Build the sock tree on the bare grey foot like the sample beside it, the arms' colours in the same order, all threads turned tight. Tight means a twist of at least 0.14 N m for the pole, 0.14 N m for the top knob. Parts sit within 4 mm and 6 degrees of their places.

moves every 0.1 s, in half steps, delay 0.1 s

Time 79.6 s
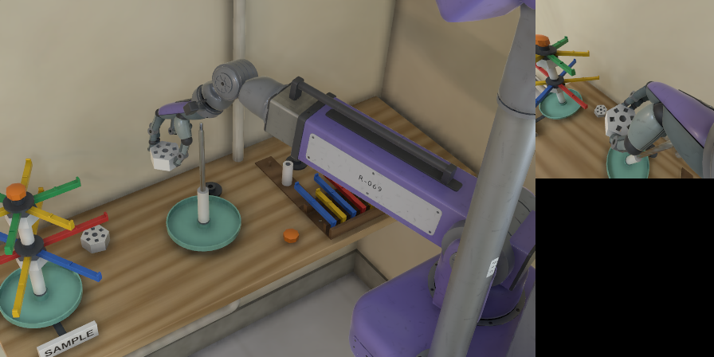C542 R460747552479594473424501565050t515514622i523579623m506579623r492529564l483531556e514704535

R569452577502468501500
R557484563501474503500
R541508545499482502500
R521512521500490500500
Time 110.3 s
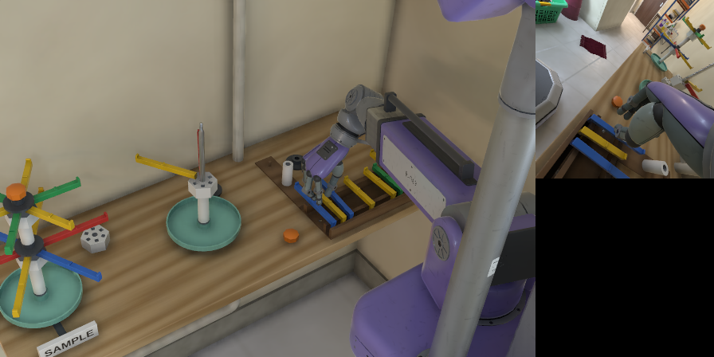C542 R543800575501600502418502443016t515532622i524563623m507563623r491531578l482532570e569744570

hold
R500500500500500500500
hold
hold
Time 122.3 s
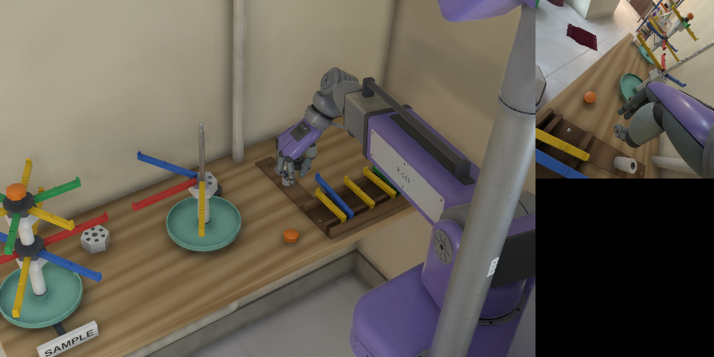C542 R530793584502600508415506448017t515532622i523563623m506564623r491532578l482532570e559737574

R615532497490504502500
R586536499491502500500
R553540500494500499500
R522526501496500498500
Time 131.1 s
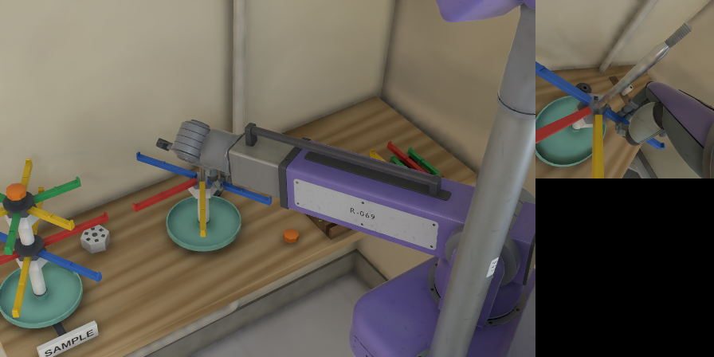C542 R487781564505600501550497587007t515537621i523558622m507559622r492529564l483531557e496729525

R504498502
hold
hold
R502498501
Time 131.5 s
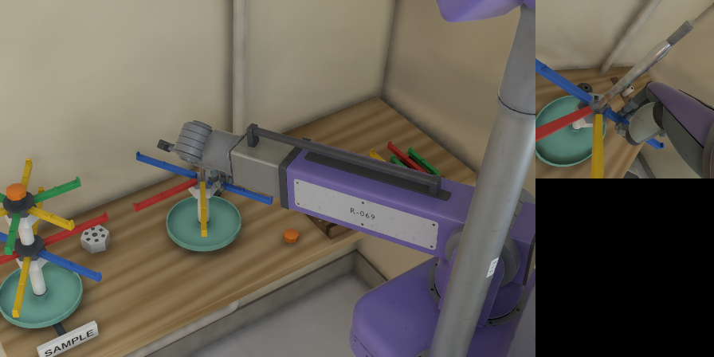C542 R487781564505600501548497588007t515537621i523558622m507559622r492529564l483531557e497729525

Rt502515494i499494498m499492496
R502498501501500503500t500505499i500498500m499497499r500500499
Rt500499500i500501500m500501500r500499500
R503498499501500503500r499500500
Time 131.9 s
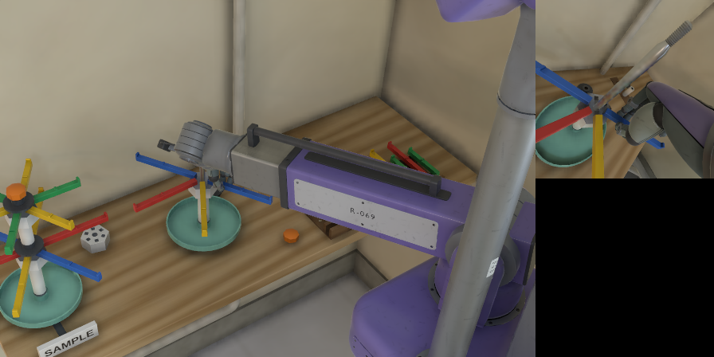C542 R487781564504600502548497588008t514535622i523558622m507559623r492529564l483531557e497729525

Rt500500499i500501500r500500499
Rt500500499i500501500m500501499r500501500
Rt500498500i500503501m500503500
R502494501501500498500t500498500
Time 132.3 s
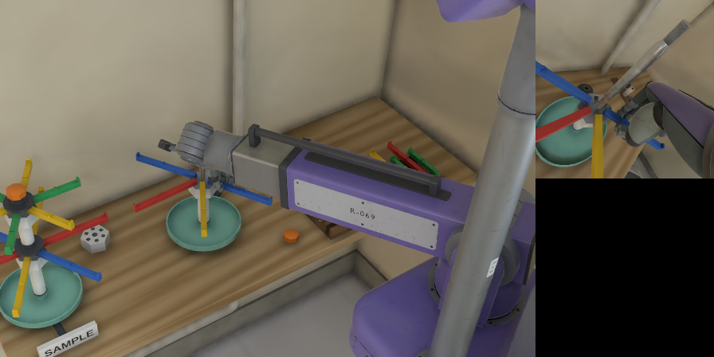C542 R487781564503600502548497588011t514534621i523560622m507561622r492529565l483531557e498729525

R503486503499498497500r500500499
R510470511498492499500i500502500r500500503l500500506
R523456526497482501500r499500503l500500505
R547454552495462502500r499501510l499501509
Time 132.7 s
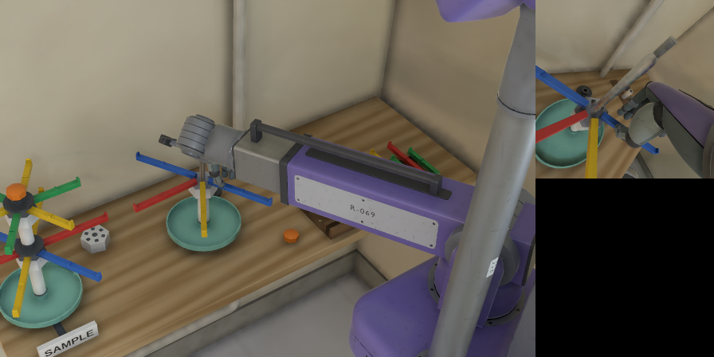C542 R488777566504600501544497590015t514532621i523563623m507563623r492529567l483531559e498727525

R568464574495442502500m499500500l500500505
R586488582497430503500r500502506
R594510579497426503500r500501504l500501506
R591526580498426504500
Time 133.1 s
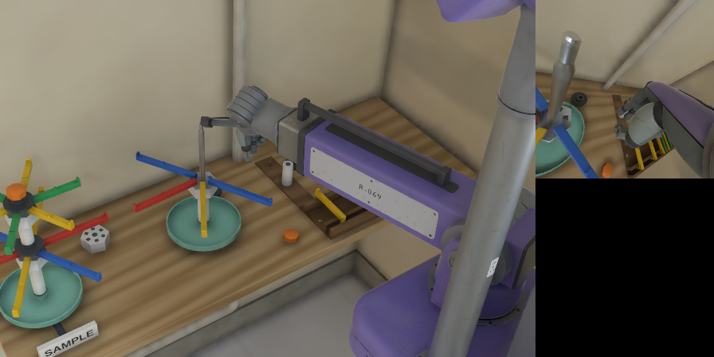C542 R503772581503600498503502600016t514532621i523563623m506563623r492531576l483531566e519720535

R590532584501428503500
R596536574501432503500
R606540556501434503500
R616538534501434503500
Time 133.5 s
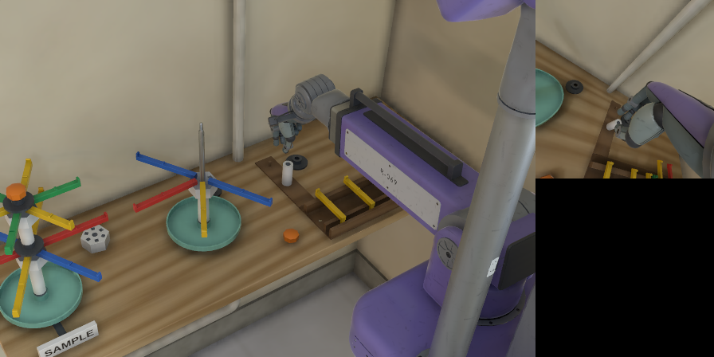C542 R522779596502600498453503588016t514532621i523563623m506563623r492531578l482532570e546725551

R621536519499434502500
R620532512500434500500
R619532514500430500500
R615532521500430500500
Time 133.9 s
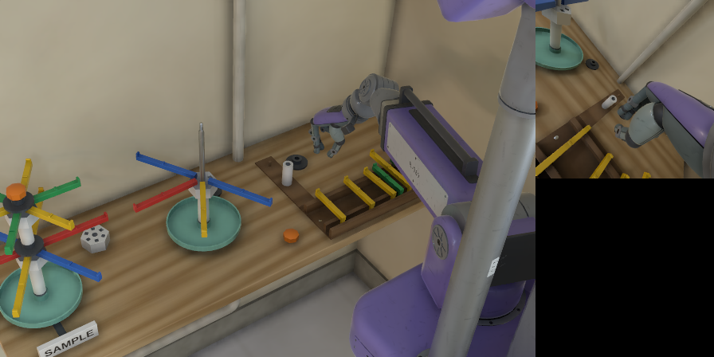C542 R547787601502600499418502557016t514532621i523563623m506563623r492531578l482532570e573732563

R615534532498428499500
R615532536498428499500
R617528537499428497500
R619524533499430497500
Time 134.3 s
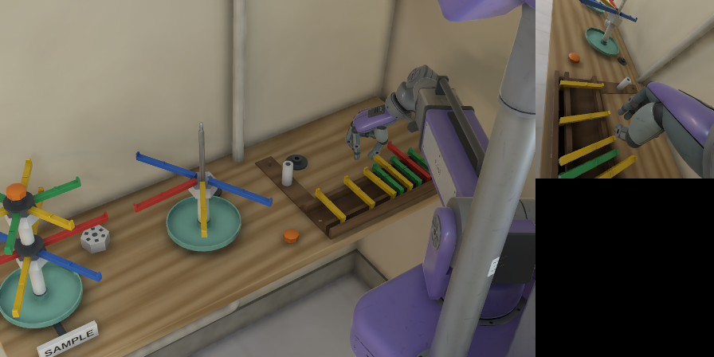C542 R571794607501600500400501509016t514532621i523563623m506563623r492531578l482532570e596738581

R620522532499430497500
R616522530499432497500
R609524527499436497500
R581532519499454497500
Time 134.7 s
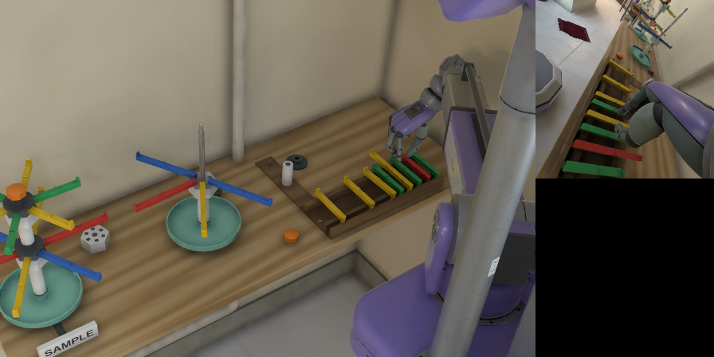C542 R596799614500600501408501461016t514532621i523563623m506563623r492531578l482532570e614743601

R548538510500472496500
R520526505500486496500
hold
R498500499
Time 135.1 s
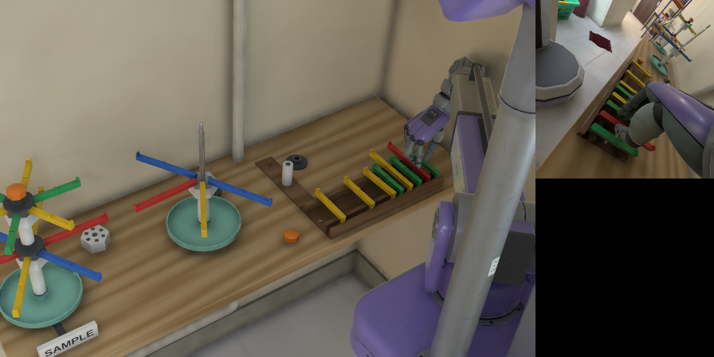C542 R605805616501600502417502444016t514532621i523563623m506563623r492531578l482532570e621748609

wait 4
R498498499
hold
R499498497
hold
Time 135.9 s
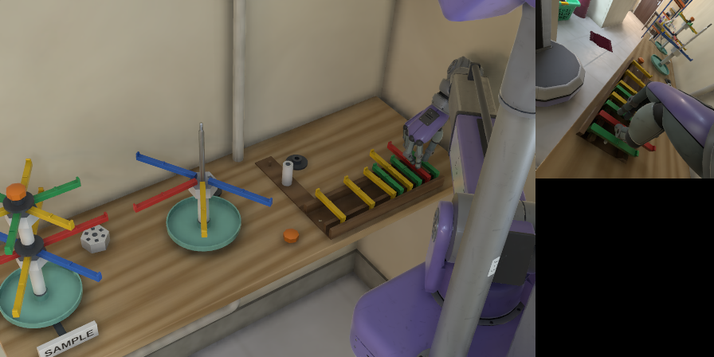C542 R605805616502600501417502444016t514532621i523563623m506563623r492531578l482532570e621748610

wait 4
R498508499t501501500i500498500
R499516497497498501500t501506498i500495499m500497499r500500498l500500499
R499522497t501501500i500498500m501500500r500500499l500500501
R501522498500500500500t501506498i500497499m500497499r500500498l500500499
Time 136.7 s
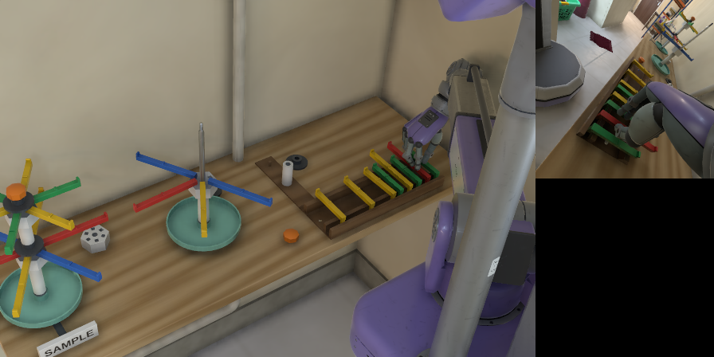C542 R604807616501600501417502444013t515534621i523561623m506563622r492531578l482532570e621750610

R502518501t501509497i499495499m500495498r500499496l501499497
R504512502498500499500t501510497l502499496
Rt501509497i499494498r500499496l502500496
R502506501i499493498m500496499r500499496l502500496
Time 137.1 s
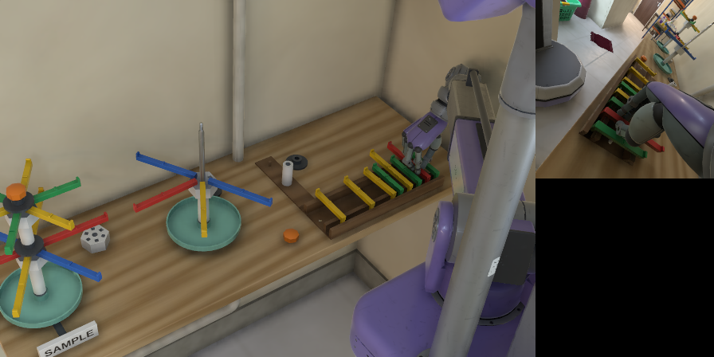C542 R605810616502600500417501444007t515538620i523560622m506560622r492530575l482531567e621753610

Rt501505499i500495499m500497499r500499496l501500496
Rt501504499r500499496l501499496
R500502500i499494499r500499496l501499496
R500482500503502499500t500502500i499496499m499498500r500499496l500500497
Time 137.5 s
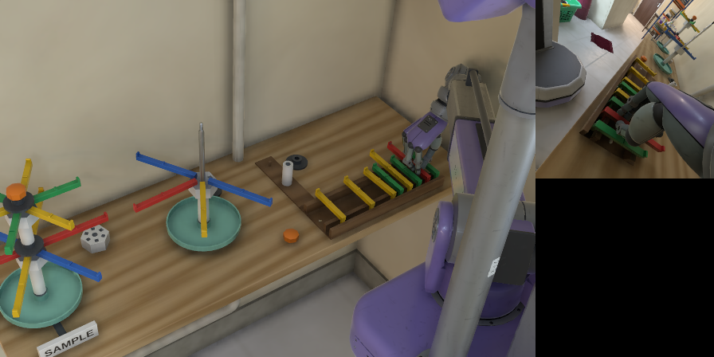C542 R605810616502600500417501444008t516538620i524560622m507561622r492529571l483531562e621754611

R499462497t500500501i499498499m499499500r500499496
R499466497t500501500r500500497l500501500
Rt499494502i501505501m500503501r499503510l499502512
R498498499l499502512
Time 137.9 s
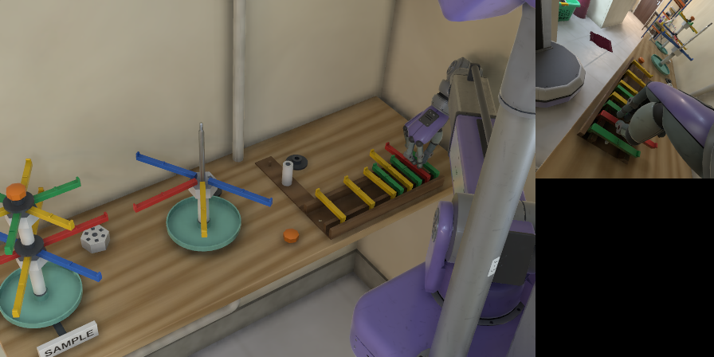C542 R605805616502600501417502445005t516538620i523558622m506559622r492528567l483531559e621749610

hold
Rl500501503
Rl500500501
Rl500500501
R501498498502500501500
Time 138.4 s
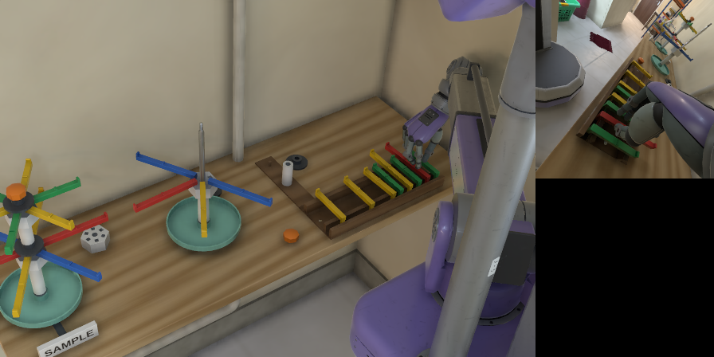C542 R604805616502600501417502444014t515533622i524562623m506562622r491531578l482532570e620749610

hold
hold
R498506499499494502500
R496514498498488504500
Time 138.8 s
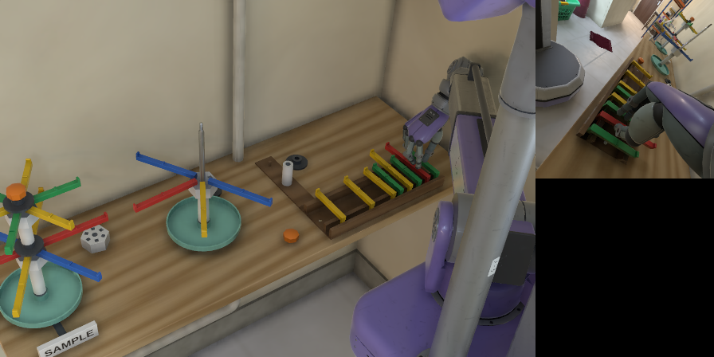C542 R604805616502600501417502444014t515533622i524562623m506562622r491531578l482532570e621748609

R498520499
R501522498497496501500
R504518502498500499500
R505512504498500499500
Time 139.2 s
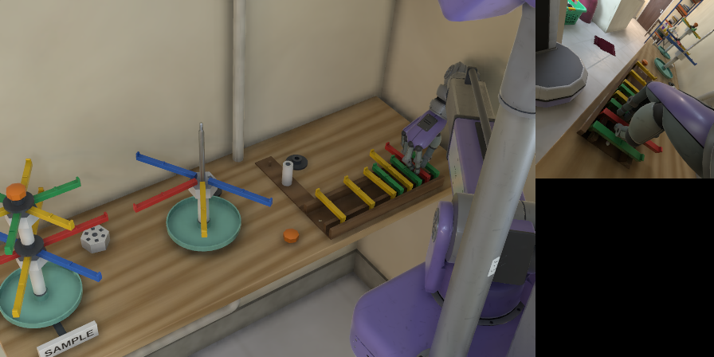C542 R604809615500600500420500440014t515533622i524562623m506562622r491531578l482532570e620753611

R504506502
hold
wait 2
Rt500504500i500496499m500498500
R500498500502500501500t500505500i500495499m500496500
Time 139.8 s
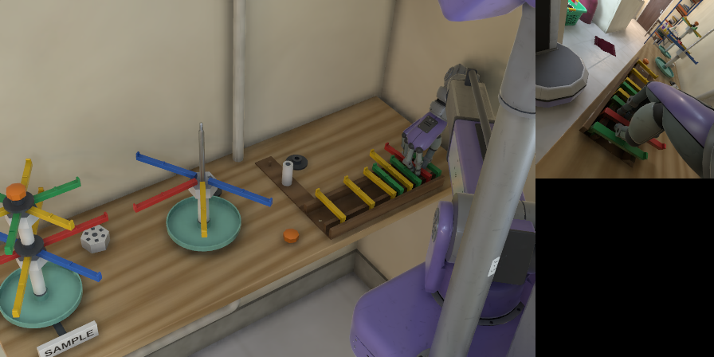C542 R605811616500600499420500440014t515533622i524562623m506562622r491531578l482532570e621754612

Rt500505500
Rt500501499i500503501m501500500
R501500498t501510496i499500500m500497498r500499498l501500499
Rt502518492i498495498m500492496r500499496l501499496
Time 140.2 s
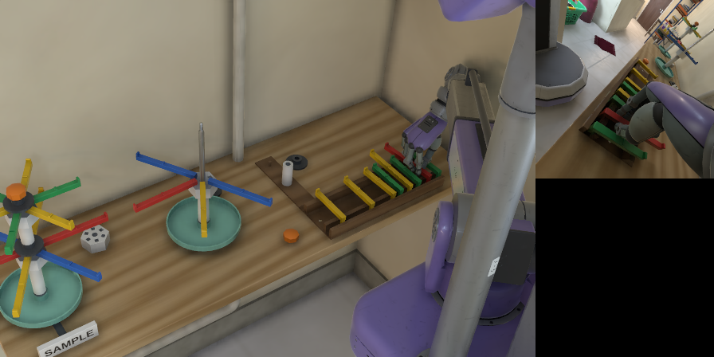C542 R605811616500600500420500440010t515535622i524560622m506561623r491531578l482532570e621754612

Rt503522490i498490497m499489494l502499496
Rt502519491m499489495r500499496l502499496
R498480499m499489495r500499496l502500496
R495448498500502500500r500499496l501499496
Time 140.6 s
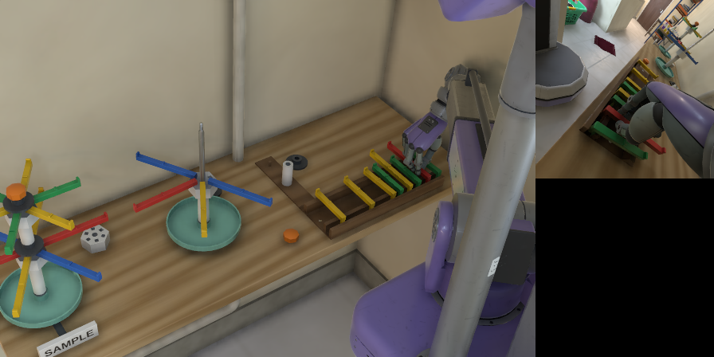C542 R605811616500600500420500440007t515538621i523560622m506560622r491530575l483531565e621754612

R468434488500514500500t502518492i499490497r500499496l501499496
R426442474500530500500r500499496l500499496
R394456463500542500500
R382462460500546500500r500499496
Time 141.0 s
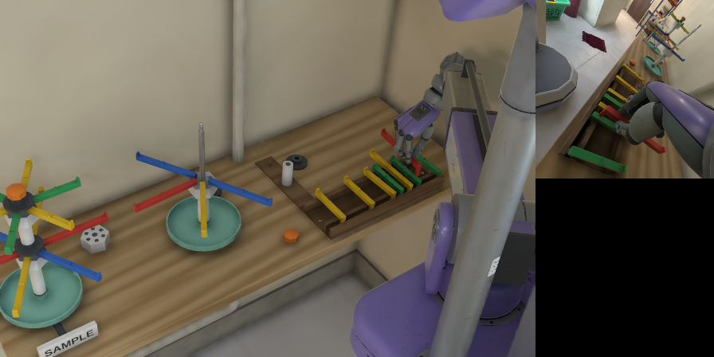C542 R595799613500600500412500452007t515538621i524560622m506560622r492529570l484530560e616745607

R380466459500548500500r500499496l500501498
R379468461501550503500
R381468462501550503500r500500496
R382466460501548503500
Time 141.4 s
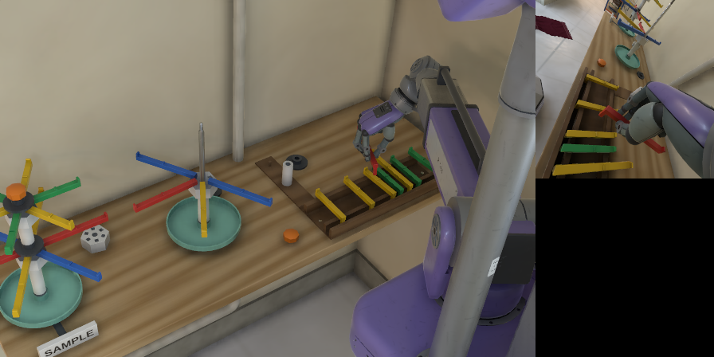C542 R570792605501600500401501485007t515538621i524560622m506560622r492528567l483531557e598738590

R380466459501548503500
R380468459501548503500
R380468459502550501500
R379468461502550501500
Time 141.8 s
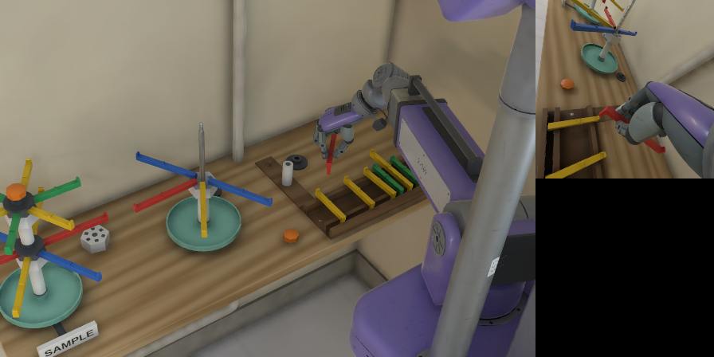C542 R544785597501600499402501520007t515538621i524560622m506560622r492528566l483531557e579732573

R378468463501548503500
R379468468501548503500
R379468468501548503500
R380468464501548503500
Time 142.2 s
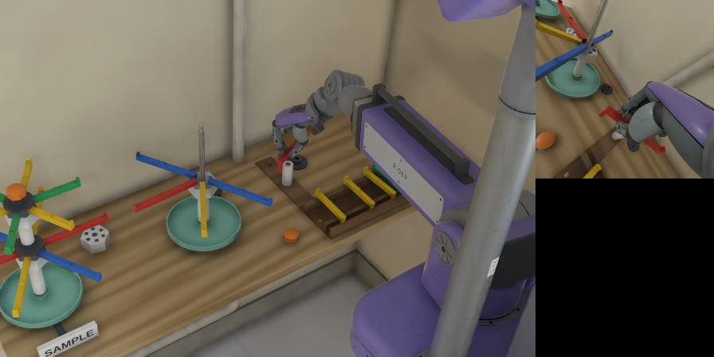C542 R519779589501600499415501552007t515538621i524560622m506560622r492528565l483531557e558726557

R383468458501546503500t501518492r500501497l501500500
R384470455502546501500
R402484459501538503500
R425502466501524503500
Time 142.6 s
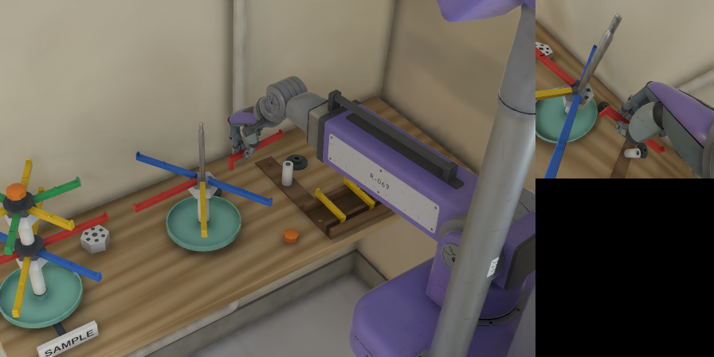C542 R494773581501600500437501577007t515538621i524560622m506560622r492529564l483531556e534722544

R455512478499512502500
R483508490
R499500497
hold
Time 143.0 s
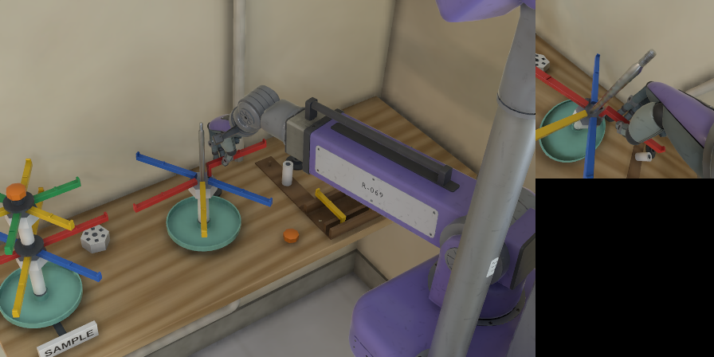C542 R486775577500600500443500582007t515538621i524560622m506560622r492529564l483531556e523723539

hold
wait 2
R505498502
hold
hold
